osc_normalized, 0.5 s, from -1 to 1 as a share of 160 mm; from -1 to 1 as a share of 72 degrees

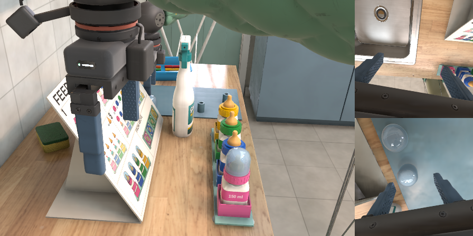R 771 -114 986, 0 0 -100, 9 -100 0, 73. L 634 527 1207, 0 0 -100, 0 -100 0, 110. Base. Camera 491 874 1430, 17 -86 -48, -98 -20 2

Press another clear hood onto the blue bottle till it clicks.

[-0.007, 0.044, -0.137, -0.001, 0.001, -0.007, -0.32, -0.002, -0.001, 0.001, 0.000, 0.000, 0.000, -1.00, 0.000, 0.000, 0.000]
